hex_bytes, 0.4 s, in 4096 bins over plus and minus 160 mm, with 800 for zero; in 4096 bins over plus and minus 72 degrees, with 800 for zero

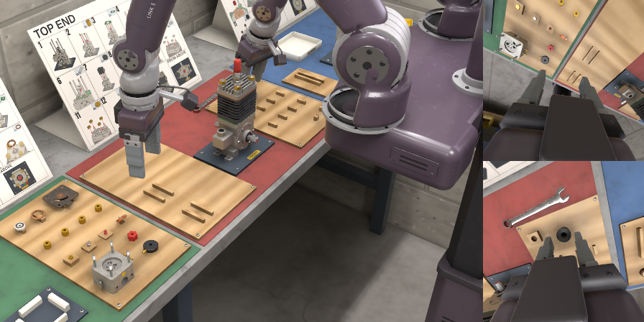R 34 845 1493, -18 97 18, 71 0 70, 44. L -165 737 998, 0 100 0, 26 0 97, 68. Base. Camera 1771, 1 59 80, 100 -2 0

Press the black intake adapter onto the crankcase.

7E980385580080080088E800800800800800800471800800800
